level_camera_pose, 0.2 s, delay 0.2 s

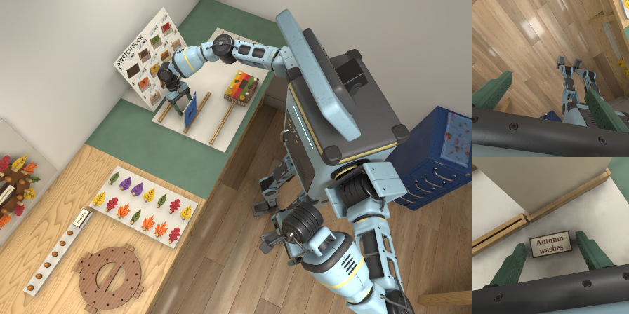R -171 1291 922, 38 87 -32, -66 1 -75, 74. L 191 891 188, 0 100 0, -29 0 96, 110. Base. Camera 2120, 5 89 45, 100 -6 0
R457823480538587468434501425074 L548723297500600500471500596110 B500500500

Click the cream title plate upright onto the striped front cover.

R457823480538587468434501425049
